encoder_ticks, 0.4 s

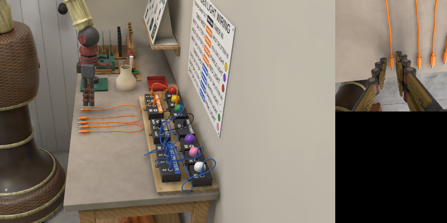R joints 52 45 7 103 -4 28 147, 374 -450 53, -5 1 -100, -27 -96 0, 19. Torso joints 292. Base. Camera 179 -1851 831, 31 80 -51, 94 -34 5
2638,2559,2123,3221,2005,2363,3721,19,292,0,0,2048

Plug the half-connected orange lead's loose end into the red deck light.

2638,2591,2138,3203,1995,2329,3726,19,292,0,0,2048
